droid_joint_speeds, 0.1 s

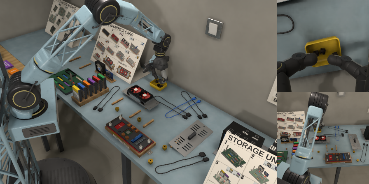R joints -2 45 20 90 -17 48 -75, 773 207 55, 0 3 -100, -22 97 3, 20, tips 0 -24 158, 30 115 165, 0 20 160, -30 117 163. Torso joints 434. Base. Camera 275 -1038 983, 23 76 -61, 96 -28 0

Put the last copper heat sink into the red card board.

[0.34, -0.31, 0.16, 0.43, 0.03, 0.01, -0.46, 0.86, 0.000, 0.000, 0.000, 0.000, 0.000, 0.000, 0.000, 0.000, 0.000, 0.000, 0.000, 0.000, -0.001, 0.000, 0.000, 0.00]
